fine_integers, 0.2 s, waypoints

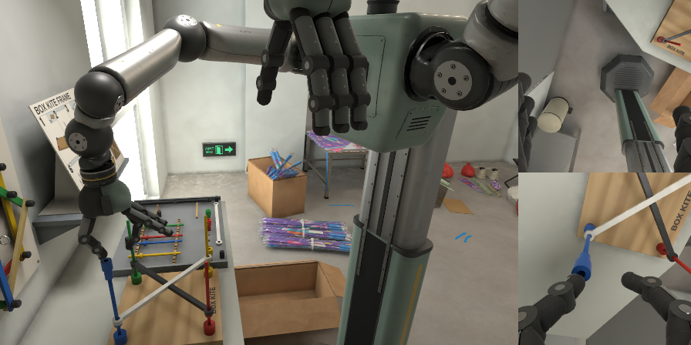R 638 -63 270, -5 2 -100, -100 -2 5, 34, tips 0 -28 147, 23 103 129, 0 24 147, -23 103 129. L 442 261 602, 0 0 -100, 0 -100 0, 126, tips 0 76 145, 23 -74 147, 0 -74 147, -23 -74 147. Base. Camera 658 570 670, -44 -81 -38, -88 47 2
63781,-6290,26979,22220,-21862,-768,3400,0,-2811,14653,2303,10259,12922,0,2359,14660,-2303,10267,12917,44188,26057,60211,-31409,5,51,12610,0,7574,14486,2303,-7409,14653,0,-7409,14653,-2303,-7409,14653,0,0,0

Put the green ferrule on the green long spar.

63626,-6300,27075,22222,-21849,-786,3205,0,-2601,14553,2303,10251,12930,0,2450,14650,-2303,10265,12933,44018,26050,60271,-31405,6,25,12610,0,7575,14486,2303,-7409,14653,0,-7409,14653,-2303,-7409,14653,-16,9,0
